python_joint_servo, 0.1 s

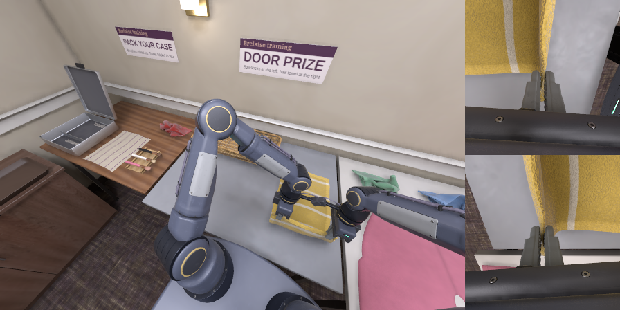R joints 9 30 17 115 -34 55 -62, 367 -195 888, -18 -1 -98, 98 7 -18, 4. L joints -11 47 29 107 -37 57 -21, 346 -9 888, -18 -2 -98, -98 -7 18, 5. Torso joints 505. Base. Camera 41 38 1518, 59 33 -74, 49 -87 0
right.servo_j([0.161, 0.516, 0.294, 2.010, -0.592, 0.963, -1.078])
right.gripper.move(0.004)
left.servo_j([-0.190, 0.824, 0.512, 1.864, -0.638, 1.003, -0.366])
left.gripper.move(0.005)
torso.move(0.505)
base.move(0.000, 0.000, 0.000)

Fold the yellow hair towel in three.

right.servo_j([0.137, 0.665, 0.294, 1.744, -0.540, 1.179, -1.149])
right.gripper.move(0.000)
left.servo_j([-0.121, 0.931, 0.527, 1.614, -0.568, 1.205, -0.545])
left.gripper.move(0.004)
